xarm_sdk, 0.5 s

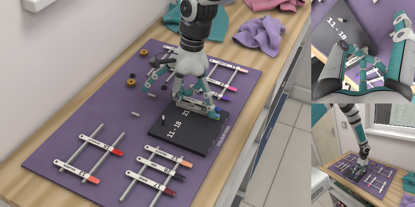R 539 -42 52, 5 17 -98, -7 -98 -17, 11, tips 0 -13 133, 97 -31 141, 7 10 133, -8 11 131, -98 -31 140. Base. Camera 301 686 713, 30 -68 -67, -92 -40 1
arm.set_servo_cartesian([539.4, -42.5, 52.3, -170.1, -2.0, -4.7])
arm.set_gripper_position(58)
arm.move_thumb(0.0, -13.4, 133.0)
arm.move_index(96.8, -31.3, 140.6)
arm.move_middle(7.2, 10.5, 132.5)
arm.move_ring(-8.1, 11.5, 131.5)
arm.move_little(-97.7, -31.4, 140.5)
base.move(0.0, 0.0, 0.0)

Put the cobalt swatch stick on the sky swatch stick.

arm.set_servo_cartesian([539.6, -43.3, 38.2, -170.1, -2.0, -4.7])
arm.set_gripper_position(0)
arm.move_thumb(0.0, -10.3, 130.6)
arm.move_index(97.8, -32.1, 140.8)
arm.move_middle(8.1, 8.6, 131.8)
arm.move_ring(-8.0, 8.9, 130.6)
arm.move_little(-97.5, -31.2, 140.6)
